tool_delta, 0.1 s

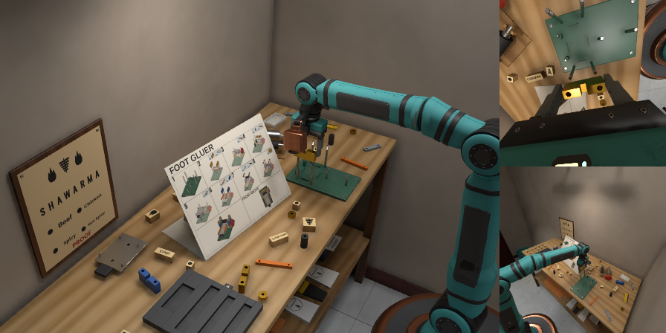R 210 957 1445, 1 100 2, 86 0 -52, 76. Base. Camera 1110, 1 58 81, 100 -2 0

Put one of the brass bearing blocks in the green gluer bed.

R506500503500504500488
